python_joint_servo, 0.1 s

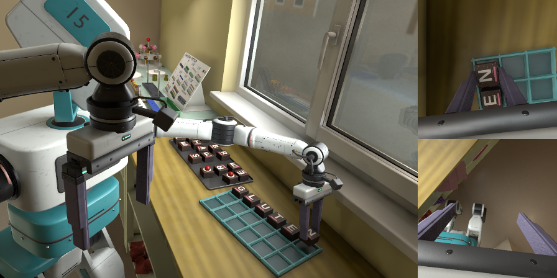R joints 155 28 -125 83 -37 102 -137, 401 -183 369, 0 0 -100, 0 -100 0, 128. L joints 89 36 -80 42 -94 84 -20, 658 383 68, 18 -8 -98, -42 -91 0, 45. Torso joints 276. Base. Camera 717 -503 726, -41 81 -42, 87 49 10
right.servo_j([2.710, 0.482, -2.185, 1.448, -0.639, 1.773, -2.398])
right.gripper.move(0.128)
left.servo_j([1.547, 0.636, -1.401, 0.728, -1.634, 1.468, -0.345])
left.gripper.move(0.045)
torso.move(0.276)
base.move(0.000, 0.000, 0.000)

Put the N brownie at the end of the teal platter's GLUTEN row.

left.servo_j([1.545, 0.638, -1.401, 0.731, -1.634, 1.466, -0.344])
